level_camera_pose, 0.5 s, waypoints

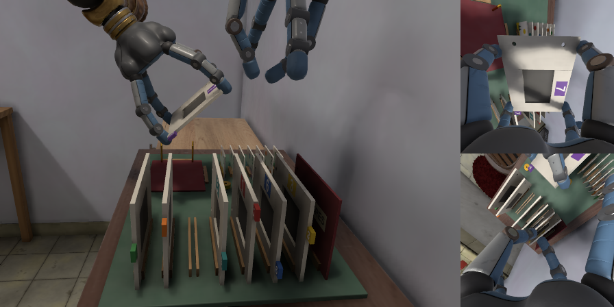R 51 45 500, -15 99 -2, 98 15 13, 9, tips 0 -14 179, 143 0 160, 0 14 179, -143 0 160. L -71 136 668, 67 74 9, 43 -48 77, 185, tips 0 106 180, 98 0 180, 2 -99 180, -99 3 180. Base. Camera 1217, 2 34 94, 100 -5 0
R513511375485599498598515513009t500500500i500500500m500500500r500500500 L482534417567574509543452577185t500500500i500500500m500500500r500500500 B500500500

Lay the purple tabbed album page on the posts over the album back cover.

R518528362500600500599500513008i502500498m500500499r498500498 L474550427520598503560485579170t500488503i480510503m489522503r524492504
